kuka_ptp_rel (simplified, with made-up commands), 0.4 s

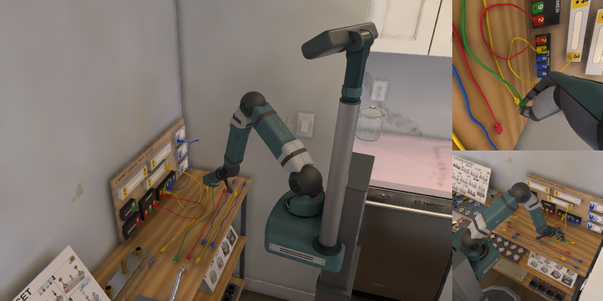R joints 27 49 117 -35 -57, 550 -277 922, 12 -63 -76, 96 26 -6, 1, tips 13 36 124, 16 59 125, 7 44 64. Torso joints 752. Camera -151 1131 1940, 36 -81 -47, -91 -41 0

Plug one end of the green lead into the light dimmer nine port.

PTP_REL {A1 -8.52, A2 -4.09, A3 2.84, A4 5.94, A5 -14.99}
GRIP(0.0)
SET_thumb({thumb_x 1.3, thumb_y 7.6, thumb_z -2.9})
SET_index({index_x 1.9, index_y -8.0, index_z -3.7})
SET_middle({middle_x 0.1, middle_y 1.0, middle_z -0.7})
